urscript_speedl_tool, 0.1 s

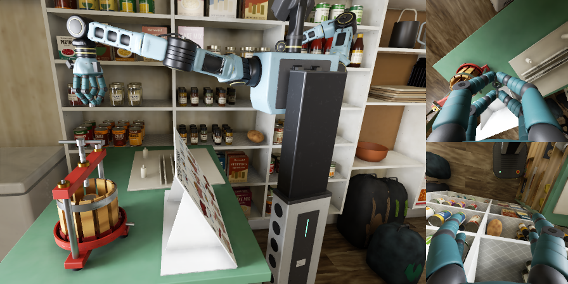R 365 152 1435, 0 100 -1, -94 0 -35, 112, tips 19 -66 131, 19 66 131, -19 66 131, -19 -66 131. L -398 143 843, 0 100 -1, 42 1 91, 0, tips 18 5 130, 19 -8 131, -19 -5 131, -19 8 130. Base. Camera 507, 1 31 95, 100 -3 0

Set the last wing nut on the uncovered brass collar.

speedl(in_tool([0.025, 0.010, -0.009, 0.01, -0.03, 0.00]), a=5) # right
rq_move(0) # right
set_thumb([0.000, 0.000, 0.000]) # right
set_index([0.000, 0.000, 0.000]) # right
set_middle([0.000, 0.000, 0.000]) # right
set_ring([0.000, 0.000, 0.000]) # right
speedl(in_tool([-0.011, -0.025, 0.004, -0.02, 0.02, 0.00]), a=5) # left
rq_move(255) # left
set_thumb([0.000, 0.000, 0.000]) # left
set_index([0.000, 0.000, 0.000]) # left
set_middle([0.000, 0.000, 0.000]) # left
set_ring([0.000, 0.000, 0.000]) # left
set_base([-0.236, 0.064, 0.23])
